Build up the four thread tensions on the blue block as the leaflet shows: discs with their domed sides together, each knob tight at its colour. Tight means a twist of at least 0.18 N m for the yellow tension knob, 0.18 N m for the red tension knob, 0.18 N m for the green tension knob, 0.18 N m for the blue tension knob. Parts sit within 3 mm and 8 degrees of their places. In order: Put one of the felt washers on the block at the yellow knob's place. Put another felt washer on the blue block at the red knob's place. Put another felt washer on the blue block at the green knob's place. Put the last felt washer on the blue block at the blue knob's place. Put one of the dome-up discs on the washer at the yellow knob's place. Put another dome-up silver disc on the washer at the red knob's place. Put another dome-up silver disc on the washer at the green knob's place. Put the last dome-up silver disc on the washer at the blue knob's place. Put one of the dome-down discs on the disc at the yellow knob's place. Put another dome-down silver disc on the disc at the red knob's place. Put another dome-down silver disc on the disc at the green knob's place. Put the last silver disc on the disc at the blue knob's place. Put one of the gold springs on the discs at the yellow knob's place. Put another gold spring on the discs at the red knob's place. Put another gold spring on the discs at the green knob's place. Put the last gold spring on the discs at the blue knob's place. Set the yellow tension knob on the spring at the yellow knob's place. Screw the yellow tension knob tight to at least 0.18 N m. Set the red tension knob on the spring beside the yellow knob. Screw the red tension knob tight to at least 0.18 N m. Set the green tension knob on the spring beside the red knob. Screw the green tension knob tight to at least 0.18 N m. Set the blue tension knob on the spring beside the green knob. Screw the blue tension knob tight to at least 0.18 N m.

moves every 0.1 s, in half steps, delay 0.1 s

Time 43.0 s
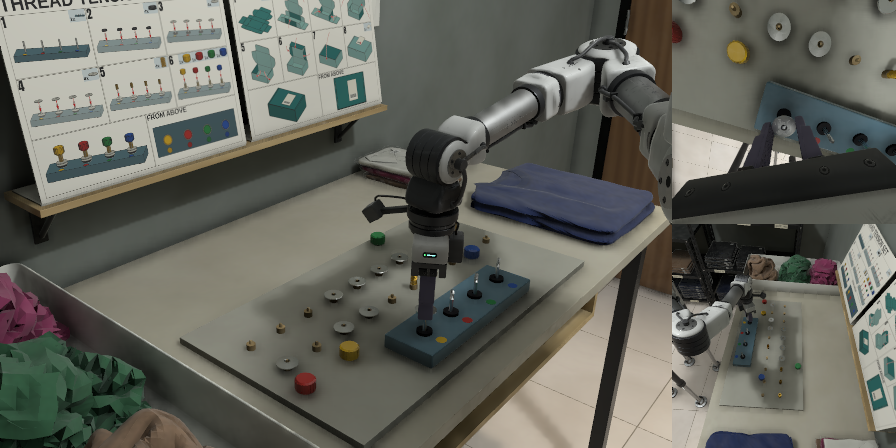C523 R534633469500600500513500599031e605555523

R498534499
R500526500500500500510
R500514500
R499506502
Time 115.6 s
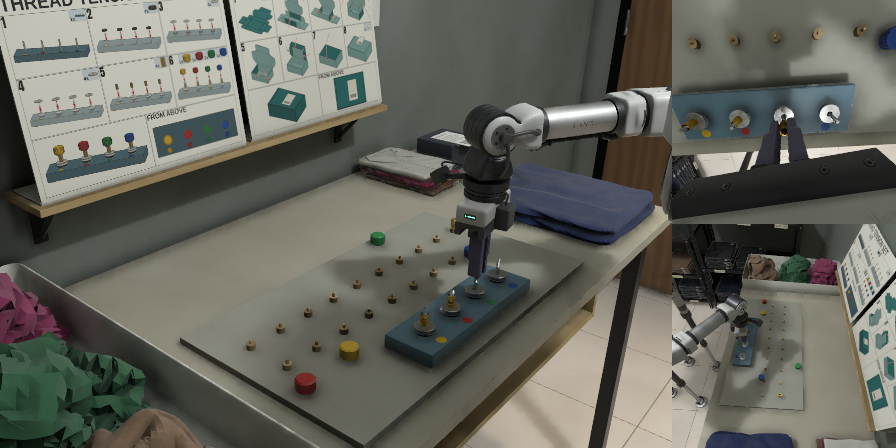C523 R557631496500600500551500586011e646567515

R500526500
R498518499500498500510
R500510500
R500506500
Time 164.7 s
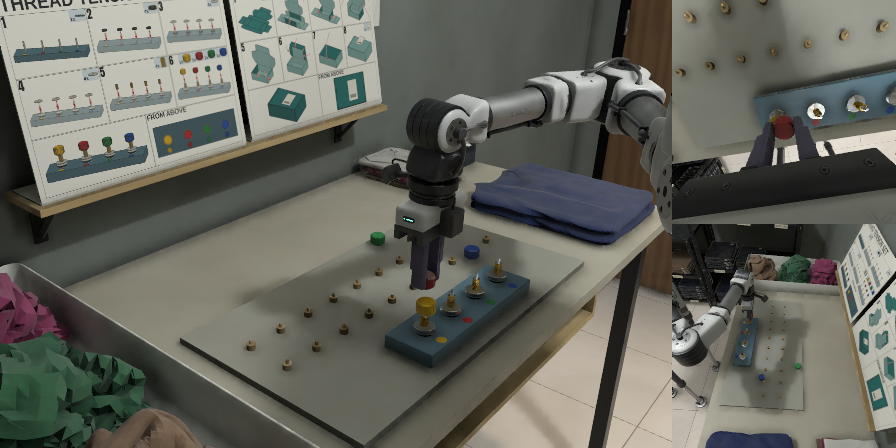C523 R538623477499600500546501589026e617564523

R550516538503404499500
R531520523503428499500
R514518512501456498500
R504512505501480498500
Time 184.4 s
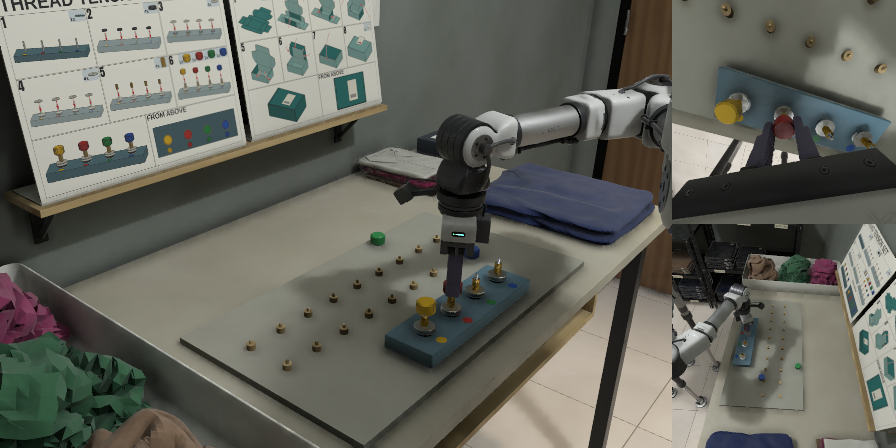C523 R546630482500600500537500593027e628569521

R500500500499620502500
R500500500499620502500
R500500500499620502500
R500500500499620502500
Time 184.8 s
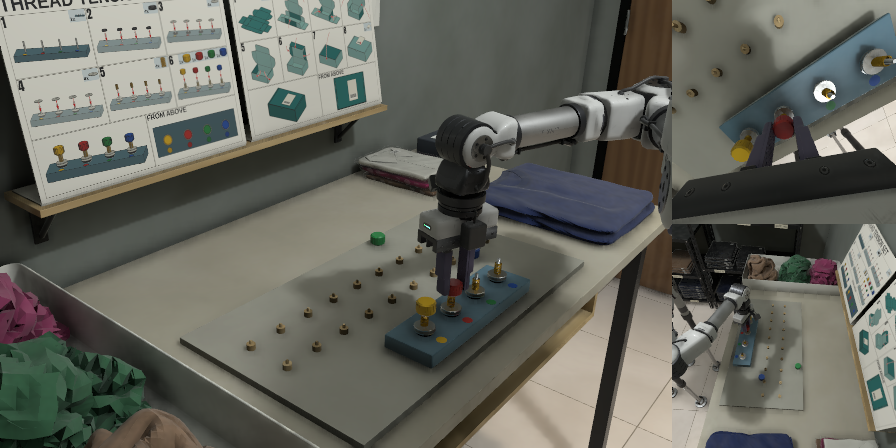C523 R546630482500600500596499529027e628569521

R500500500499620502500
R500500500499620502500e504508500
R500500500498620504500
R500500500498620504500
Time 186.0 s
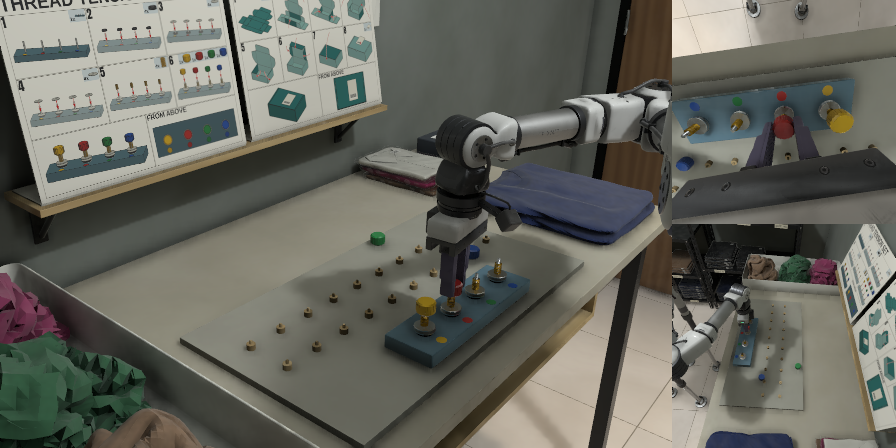C523 R546630482500600500427500431027e628571521

R500500500499620502500
R500500500499620502500e503508499
R500500500499620502500
R500500500499612502510
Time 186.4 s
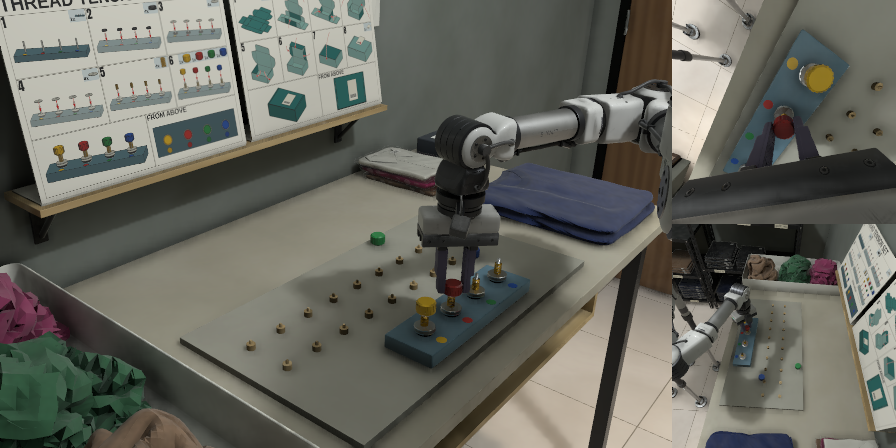C523 R546630482501600500400501503027e627571521

R500500500499570502500
hold
R500500500499504502500
R500500500499492502500
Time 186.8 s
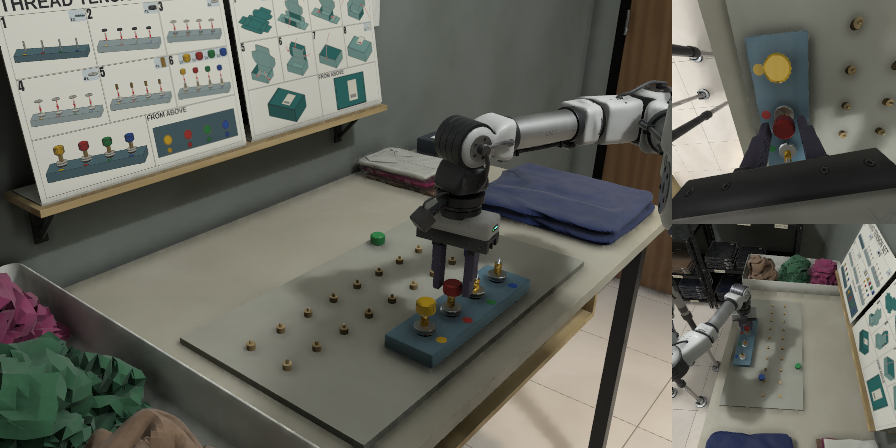C523 R546630482501600500415501553037e628572521

R500500500500450500500
R500500500502406501500e498500499
R500500500502386501500
R500500500500384500500
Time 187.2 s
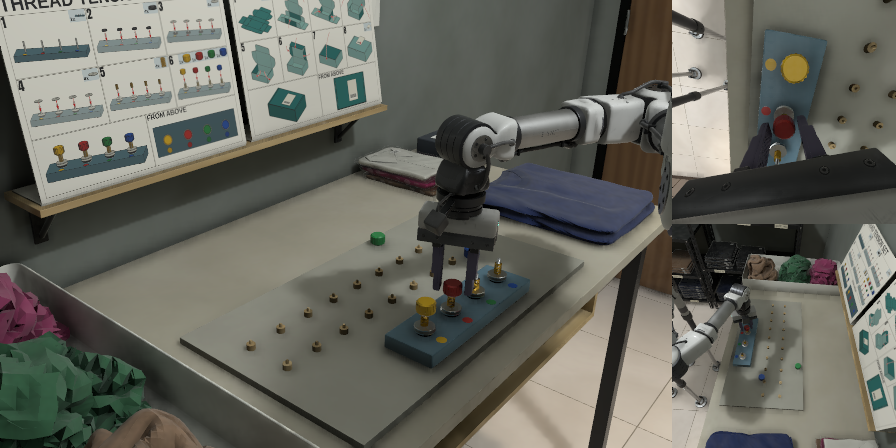C523 R546630482500600500402500520037e628572521

R500498500501382498500
R500500500501382498500
R500500500500382500500
R500500500500382500500
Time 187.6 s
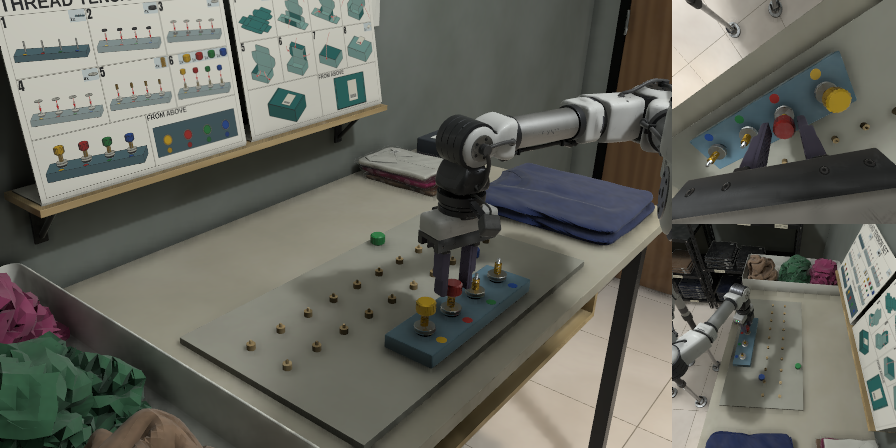C523 R546630482500600500422500438037e628571521

R500500500502382501500
R500500500502382501500e499502502
R500500500501382498500
R500502500501382498500
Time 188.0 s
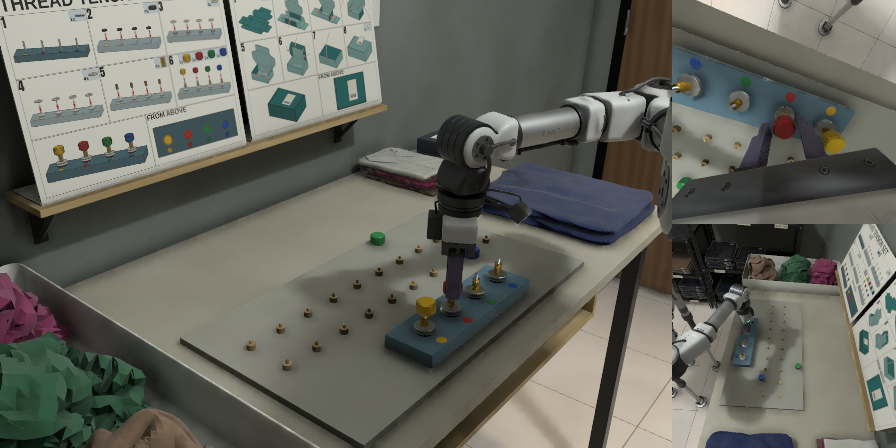C523 R546630482500600500498500400037e628570521

R500502500500382500500
R500500500500382500500e502502501
R500500500500382500500
R500500500502382501500
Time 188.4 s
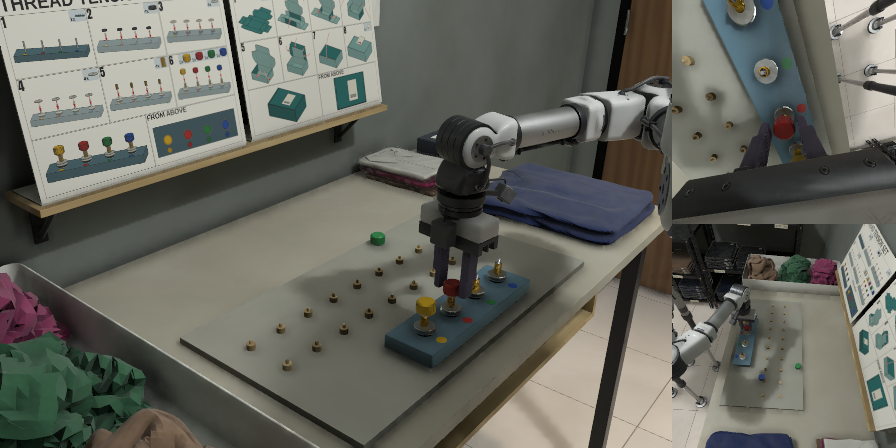C523 R546630482500600500583500444037e628570521

R500500500502384501500
R500500500501384498500e499504502
R500500500501382498500
R500500500501382498500
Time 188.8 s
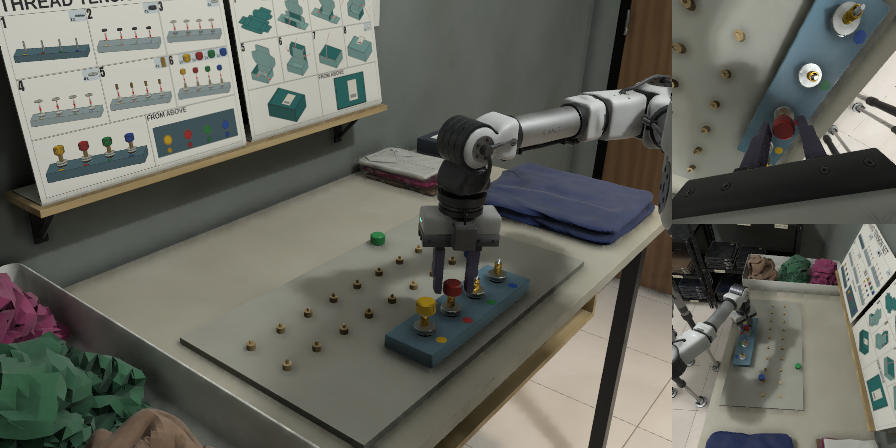C523 R546630482500600500599500517037e628570521

R500500500500382500500
R500500500500390500482
R500500500502430501500
hold
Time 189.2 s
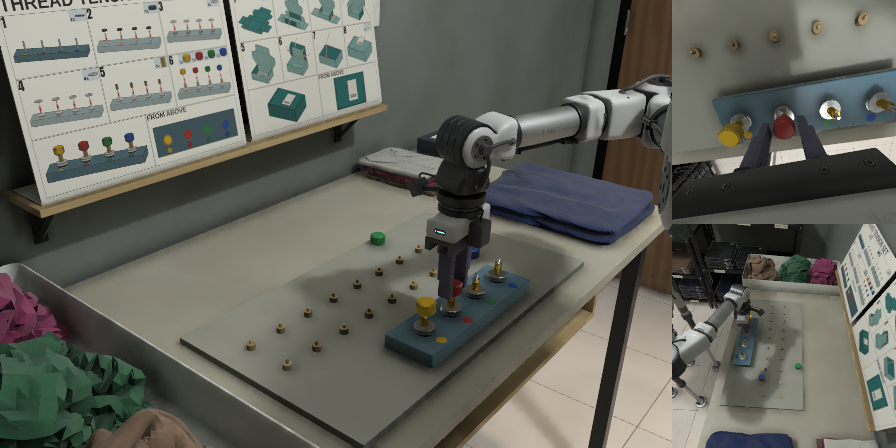C523 R546630482500600499551500586037e628569521

hold
hold
hold
hold
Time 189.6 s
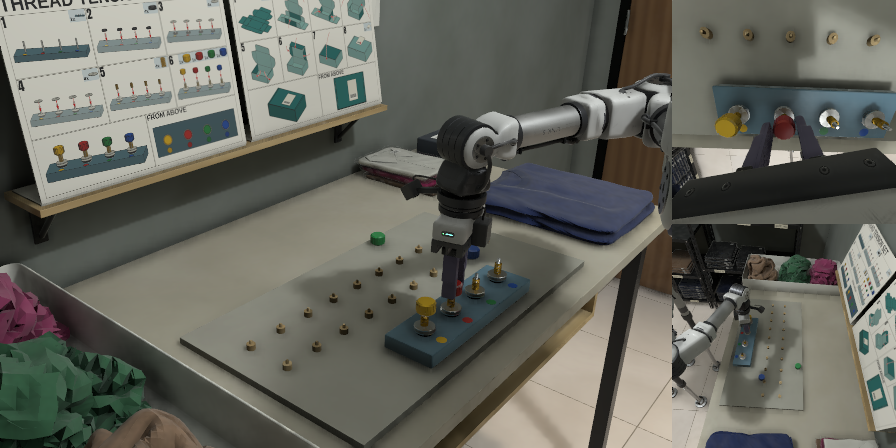C523 R546630482500600500542500591027e628569521

hold
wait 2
R500500500498544499500e497508501
R500500500498590499500
R500500500499608502500
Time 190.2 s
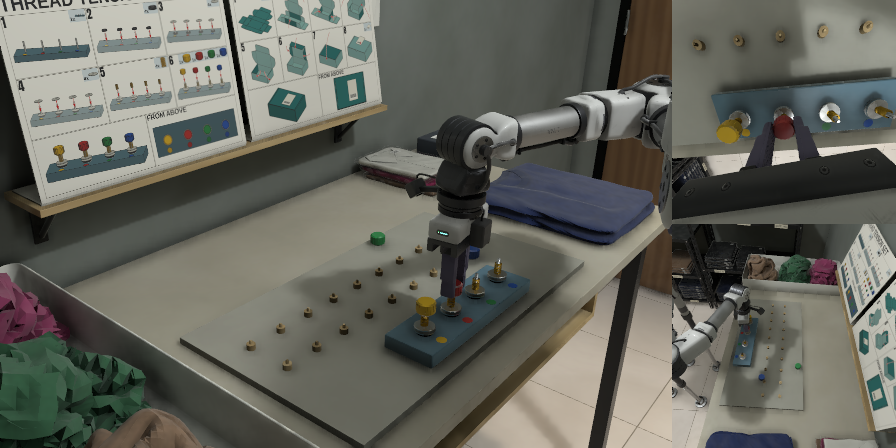C523 R546630482500600500561500579027e628569521

R500500500499608502500
R500500500499608502500
R500500500497608501500
R500500500499610502500e504510500
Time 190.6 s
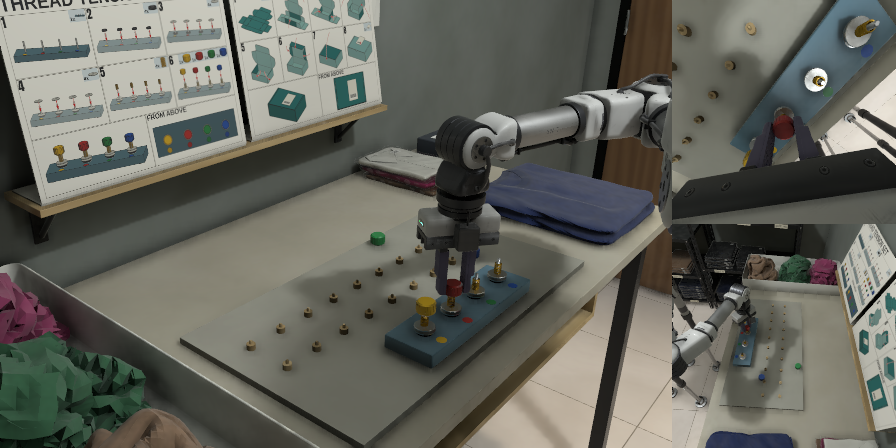C523 R546630482501600500600499501027e627569521

R500500500499610502500
R500500500499608502500
R500500500499608502500
R500500500499610502500e504504500
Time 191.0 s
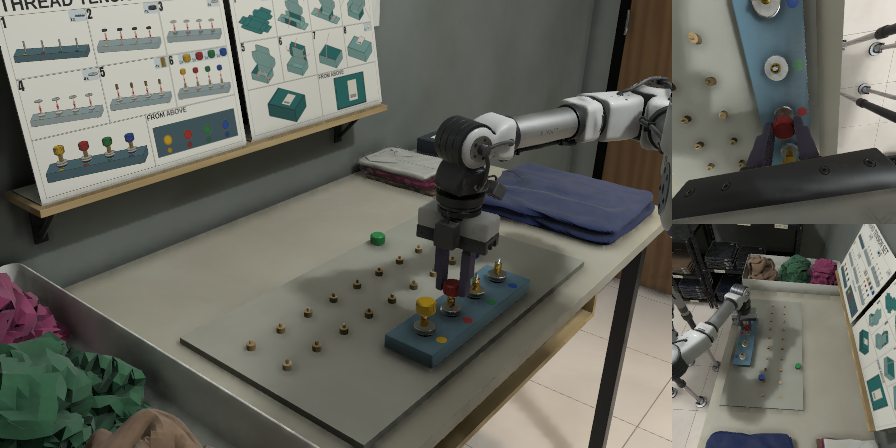C523 R546630482501600500576499435027e628570521

R500500500501610503500
R500500500501608503500
R500500500500608500500e502506501
R500500500500610500500
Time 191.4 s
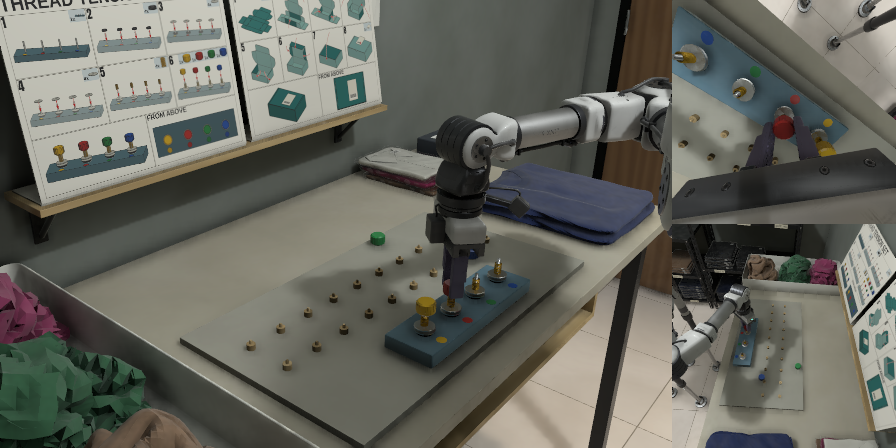C523 R546631482500600500495500400027e628571521

R500500500500610500500
R500500500499608502500
R500500500499608502500e503508499
R500500500499608502500
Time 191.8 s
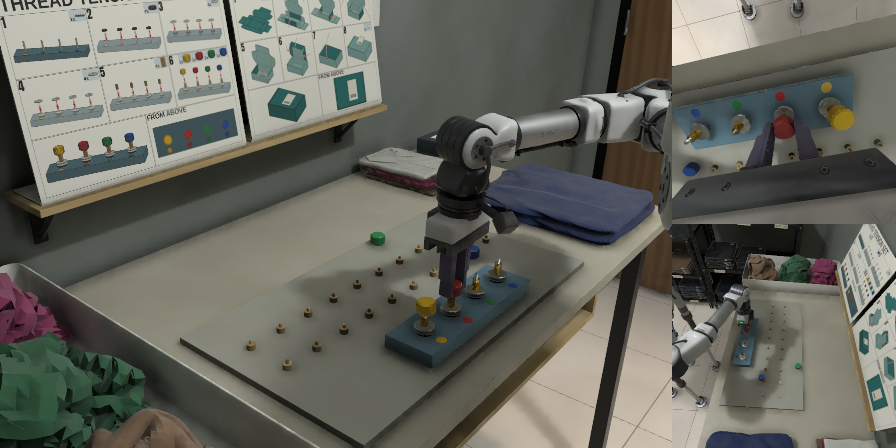C523 R546631482500600500424500435027e628571521

R500500500497610501500
R500500500497610501500
R500500500499608502500e503508499
R500500500500596500500
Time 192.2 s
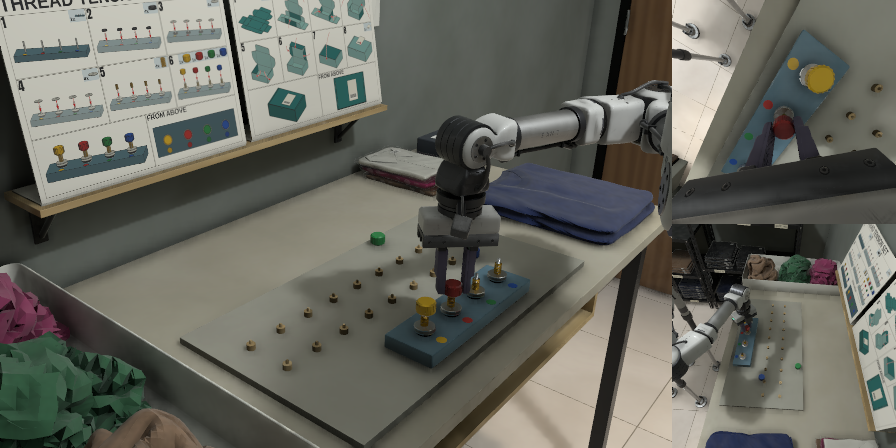C523 R546631482500600500400500500027e628571521

R500500500500582500500
R500500500500564500500
R500500500500546500500
R500500500500526500500
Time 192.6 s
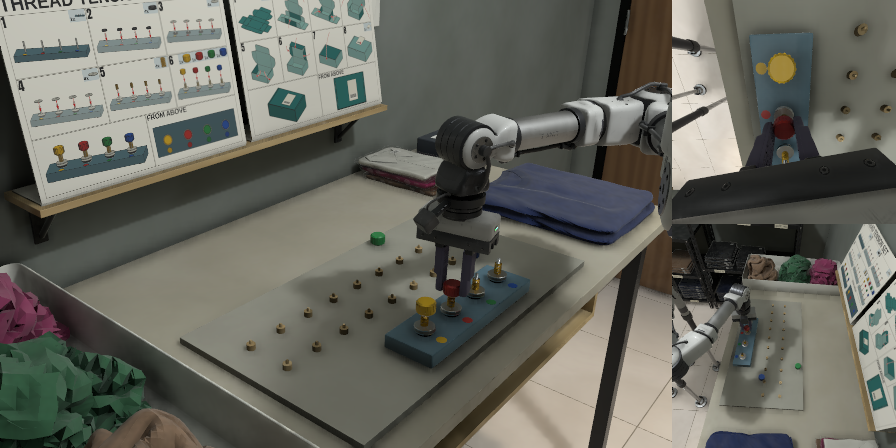C523 R546631482500600500414500551027e628572521

hold
hold
R500500500499504502510
hold
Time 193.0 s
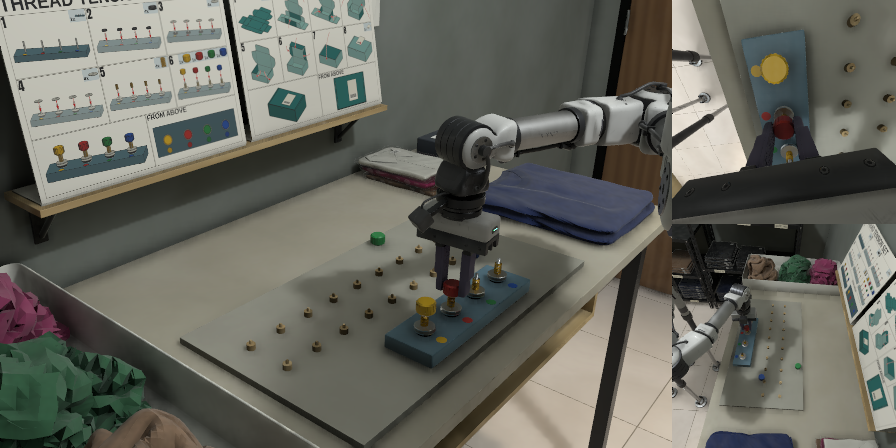C523 R546631482500600500418500557027e628572521

R500500500500502500500
hold
hold
hold
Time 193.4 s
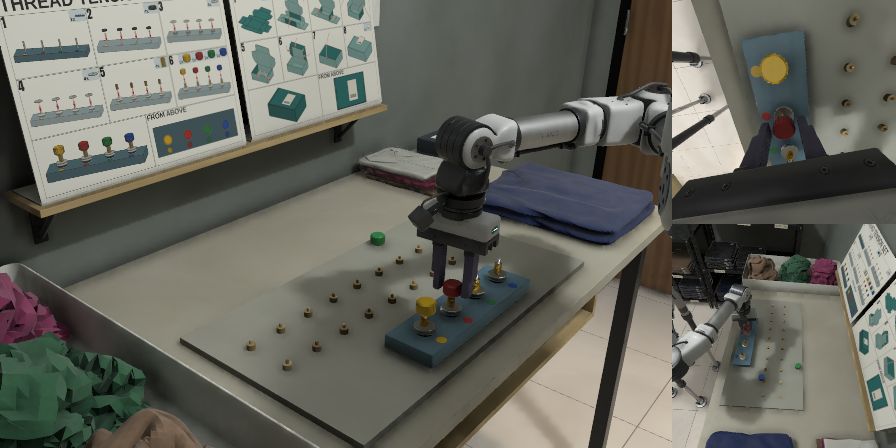C523 R546631482500600500418500557037e628572521

R500496500500498500500
R500482500500486500500
R498464504500468500500
R495442518500446500500
R489430537500428500505e501480498
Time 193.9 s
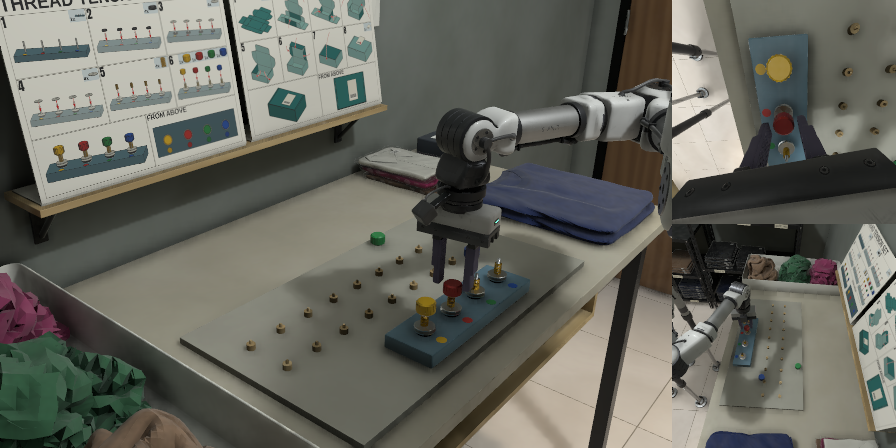C523 R546627483500600500412500548037e628570521

R480442564500422500500e498492499
R471466586500420500500
R466490600503418499500
R467506602503418499500
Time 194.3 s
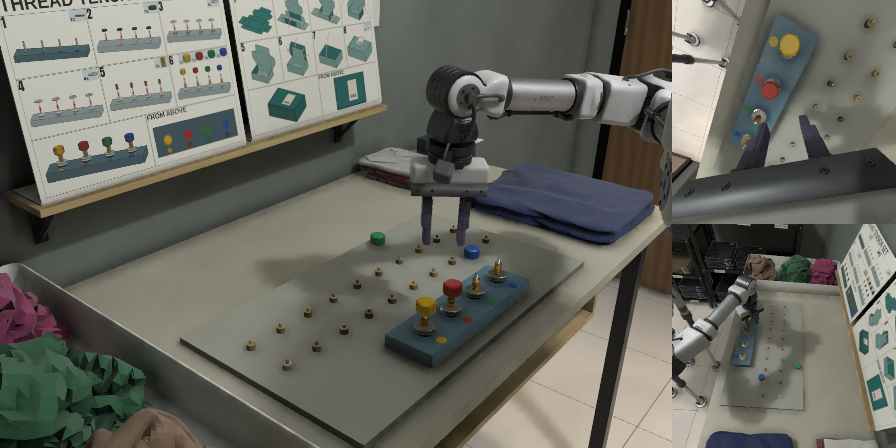C523 R541615495500600499400500493042e628567521

R468518600502420501500
R468526600502420501500
R469532599502418501500e475520505
R469536599503418499500
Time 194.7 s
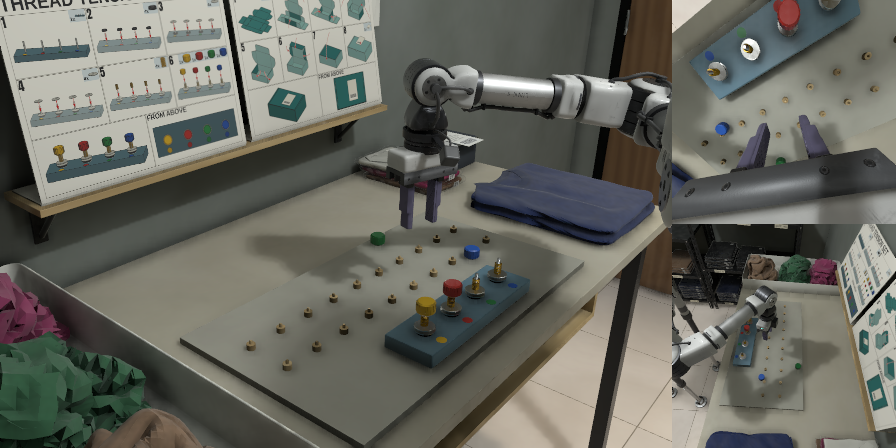C523 R534618517500600499422500438042e624570522

R468540596503418499500
R468542596502418501500
R470546592502420501500
R469548590502420501500
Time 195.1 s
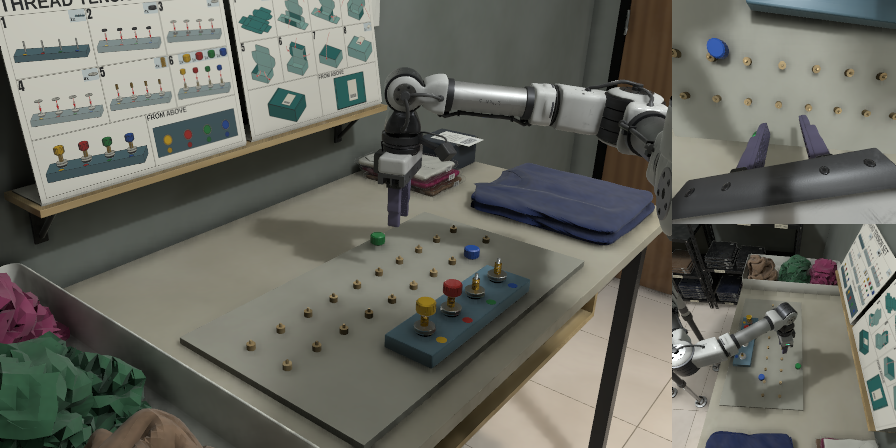C523 R528626538500600499472499404042e617573523

R473544576502418501500
R478538563502422501500
R487530543503442499500
R491522525503466499500
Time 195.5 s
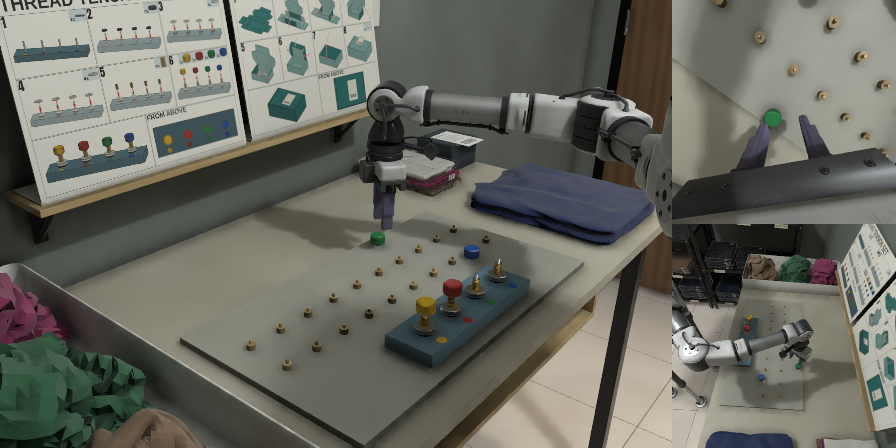C523 R522635555500600499530499405042e607576523

R494510511502484501500
hold
R500500500
hold
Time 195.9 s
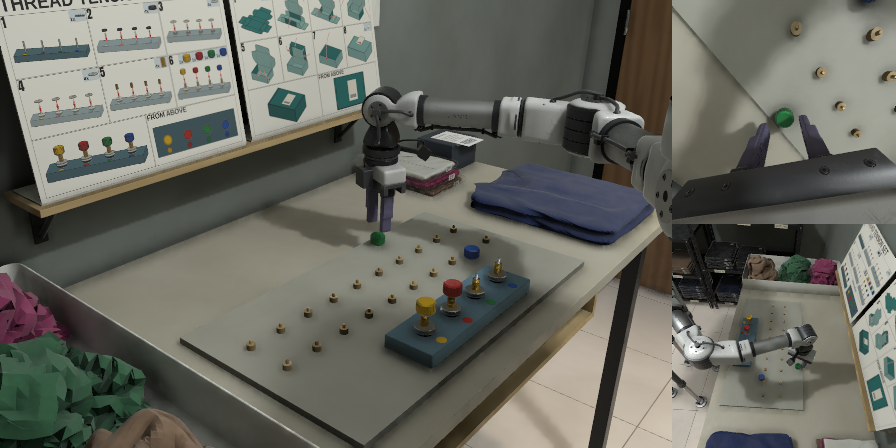C523 R521638558500600500545500411042e605577523

R500502500
R498512499
R498522499
R498528499
R500528500
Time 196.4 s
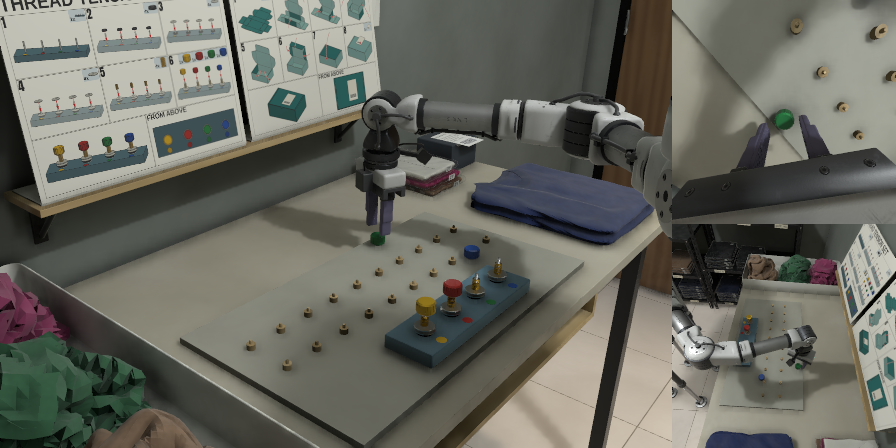C523 R521640558500600500545500411042e604578523

R500522500
R500514500500500500477
R500508500
R500504500
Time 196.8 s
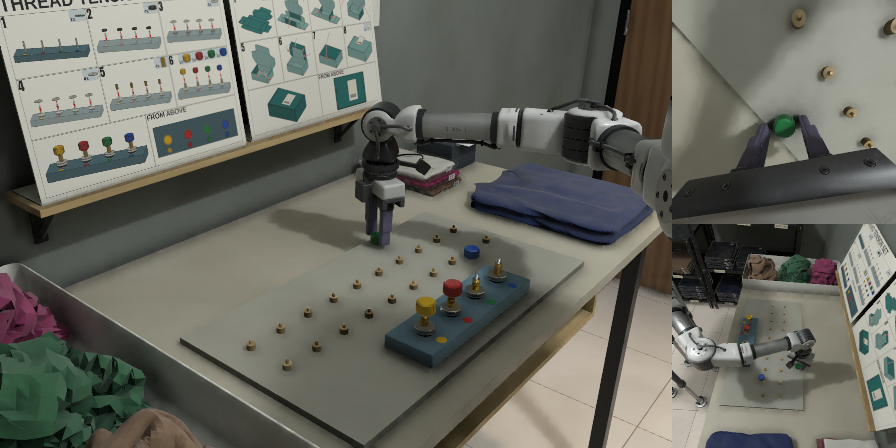C523 R521645558500600500545500411042e604580523

R500502500
hold
hold
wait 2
R503490495500484500500
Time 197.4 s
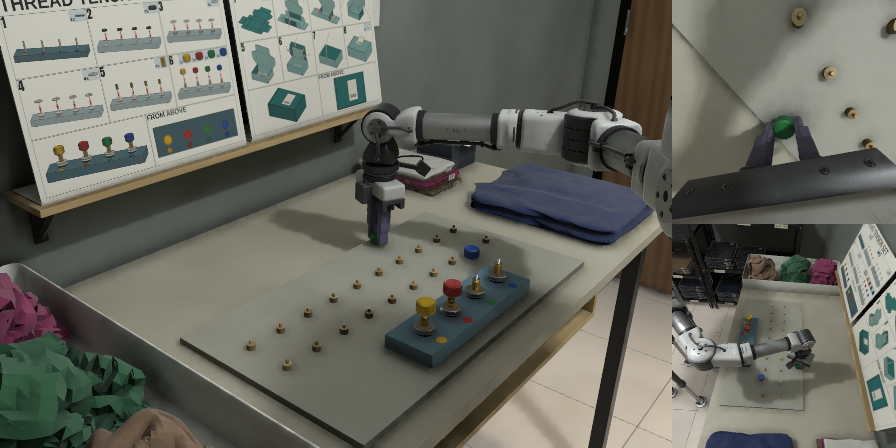C523 R521645558500600500545500411027e604580523

R508480484500464500500
R522470462500440500500
R537468438500422500500
R546468425500416500500
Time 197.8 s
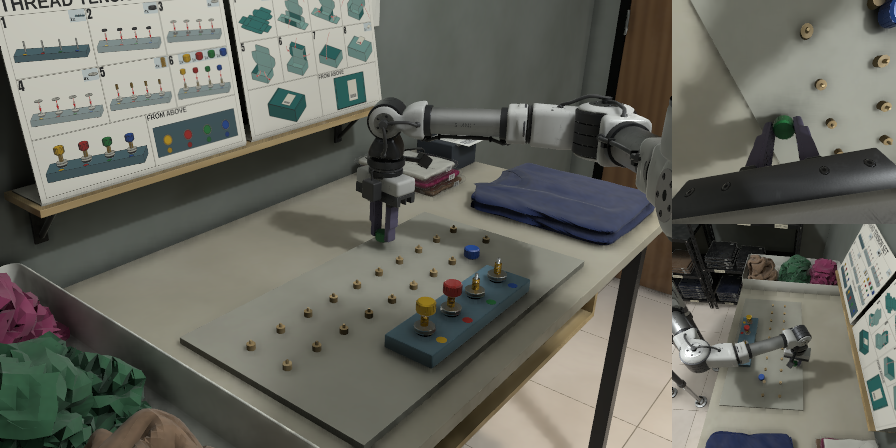C523 R524641552500600500572500430027e608578523

R549470420501414498500
R548470417501412498500
R549472415499412497500e559490490
R551474416498414499500
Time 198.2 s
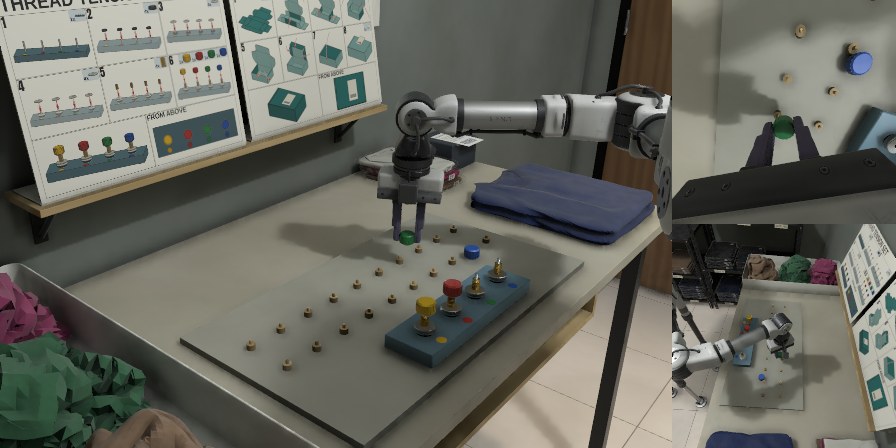C523 R534634535500600501599500488027e623574522

R551476416498414499500
R550476413499412497500
R550478413499412497500
R548480417501414498500
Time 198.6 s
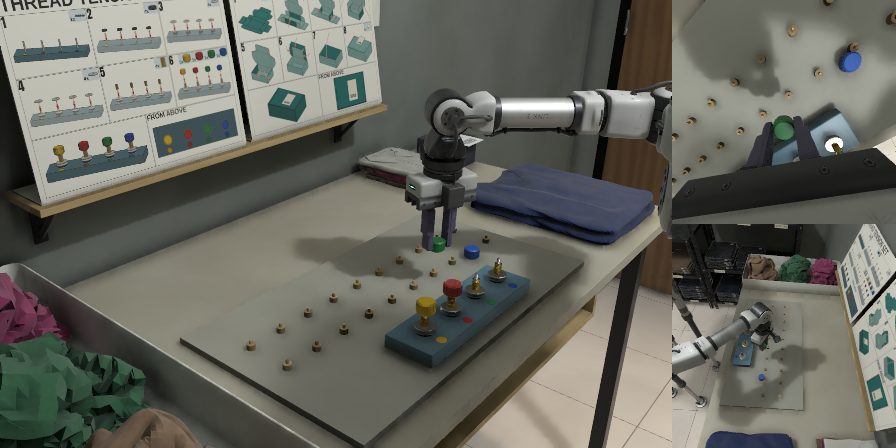C523 R546628514500600500582500558027e637571518

R546484420500414500500e540502485
R542490429498412499500
R534496443499416497500
R522502462499438497500
